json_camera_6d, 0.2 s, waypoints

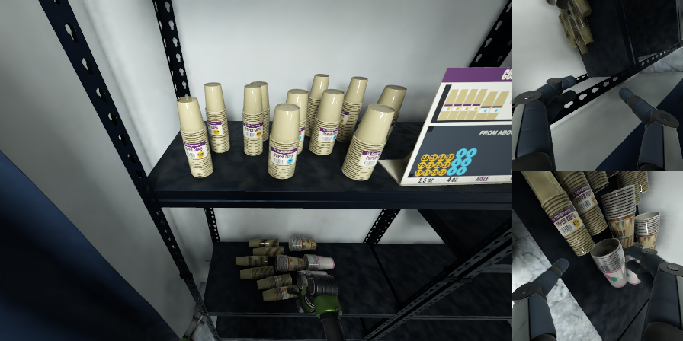R 194 511 838, -3 28 96, 26 -93 27, 86, tips 0 -52 145, 12 51 147, -12 51 147. L -201 540 676, 18 -3 98, -42 90 10, 62, tips 0 40 145, 12 -39 147, -12 -39 147. Base. Head 0 38. Camera 1597, 0 -79 -62
{"right": {"position": [0.194, 0.511, 0.838], "rotation": [-0.965, -0.257, 0.048, 0.260, -0.926, 0.272], "gripper": 0.086, "thumb": [0.000, -0.052, 0.145], "index": [0.012, 0.051, 0.147], "middle": [-0.012, 0.051, 0.147]}, "left": {"position": [-0.201, 0.540, 0.676], "rotation": [0.892, 0.426, -0.150, -0.415, 0.904, 0.100], "gripper": 0.062, "thumb": [0.000, 0.040, 0.145], "index": [0.012, -0.039, 0.147], "middle": [-0.012, -0.039, 0.147]}, "base": [0.000, 0.000, 0.000], "head": [-0.001, 0.663]}

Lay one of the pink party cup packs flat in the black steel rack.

{"right": {"position": [0.210, 0.504, 0.857], "rotation": [-0.986, -0.165, -0.034, 0.145, -0.935, 0.324], "gripper": 0.086, "thumb": [0.000, -0.052, 0.145], "index": [0.012, 0.051, 0.147], "middle": [-0.012, 0.051, 0.147]}, "left": {"position": [-0.201, 0.540, 0.676], "rotation": [0.892, 0.427, -0.150, -0.416, 0.904, 0.100], "gripper": 0.063, "thumb": [0.000, 0.040, 0.145], "index": [0.012, -0.040, 0.147], "middle": [-0.012, -0.040, 0.147]}, "base": [0.000, 0.000, 0.000], "head": [-0.001, 0.664]}
